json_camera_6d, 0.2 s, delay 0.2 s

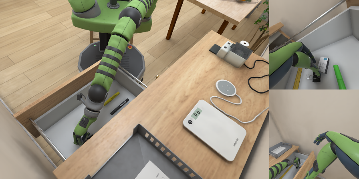R -402 -373 639, 42 86 28, -50 48 -72, 118, tips 15 -28 141, 23 110 144, 6 110 144. L -235 230 803, -11 67 73, 43 -63 65, 20, tips 16 -15 147, 15 -63 143, 6 -35 79. Camera 845, 12 -57 -81
{"right": {"position": [-0.402, -0.373, 0.639], "rotation": [0.755, -0.157, -0.637, -0.505, 0.481, -0.717], "gripper": 0.118, "thumb": [0.015, -0.028, 0.141], "index": [0.023, 0.110, 0.144], "middle": [0.006, 0.110, 0.144]}, "left": {"position": [-0.235, 0.230, 0.803], "rotation": [-0.898, -0.380, 0.222, 0.428, -0.633, 0.645], "gripper": 0.020, "thumb": [0.016, -0.015, 0.147], "index": [0.015, -0.063, 0.143], "middle": [0.006, -0.035, 0.079]}}

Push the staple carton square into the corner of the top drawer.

{"right": {"position": [-0.402, -0.373, 0.639], "rotation": [0.756, -0.157, -0.636, -0.504, 0.480, -0.718], "gripper": 0.118, "thumb": [0.015, -0.028, 0.141], "index": [0.023, 0.110, 0.144], "middle": [0.006, 0.110, 0.144]}, "left": {"position": [-0.252, 0.236, 0.815], "rotation": [-0.898, -0.409, 0.161, 0.410, -0.649, 0.641], "gripper": 0.015, "thumb": [0.015, -0.016, 0.147], "index": [0.015, -0.063, 0.144], "middle": [0.006, -0.034, 0.078]}}
